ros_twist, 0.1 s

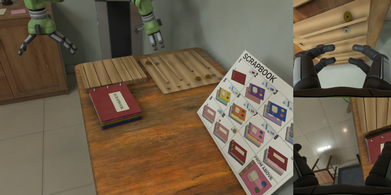R 550 -202 201, 0 0 -100, -7 100 0, 126, tips 18 -100 127, 18 103 129, -18 101 129, -18 -103 128. L 277 245 115, -4 34 -94, -100 -9 1, 39, tips 18 31 133, 18 -24 130, -18 -24 130, -18 25 130. Base. Camera 1448 226 654, -81 -3 -59, -4 100 0

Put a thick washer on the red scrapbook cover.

right_twist: {linear: {x: 0.000, y: 0.000, z: 0.000}, angular: {x: 0.00, y: 0.00, z: 0.00}}
right_gripper: {position: 0.126}
right_thumb: {thumb_x: 0.000, thumb_y: 0.000, thumb_z: 0.000}
right_index: {index_x: 0.000, index_y: 0.000, index_z: 0.000}
right_middle: {middle_x: 0.000, middle_y: 0.000, middle_z: 0.000}
right_ring: {ring_x: 0.000, ring_y: 0.000, ring_z: 0.000}
left_twist: {linear: {x: -0.052, y: 0.022, z: -0.146}, angular: {x: -0.01, y: -0.10, z: 0.24}}
left_gripper: {position: 0.016}
left_thumb: {thumb_x: 0.000, thumb_y: -0.057, thumb_z: -0.023}
left_index: {index_x: 0.000, index_y: 0.100, index_z: -0.042}
left_middle: {middle_x: 0.000, middle_y: 0.090, middle_z: -0.042}
left_ring: {ring_x: 0.000, ring_y: -0.088, ring_z: -0.042}
cmd_vel: {linear: {x: 0.000, y: 0.000}, angular: {z: 0.00}}
